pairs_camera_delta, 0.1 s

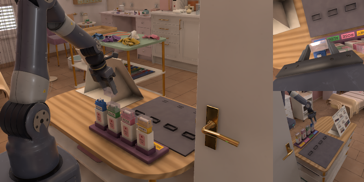R -118 -6 1235, 29 75 59, 72 23 -65, 57. Base. Camera 647, -5 -92 -38

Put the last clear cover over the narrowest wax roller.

position x=-33 y=+3 z=-21 rotation rx=-0.4 ry=+2.3 rz=+1.0 grip=-9 | base forward=+0 left=+0 turn_left=+0.0
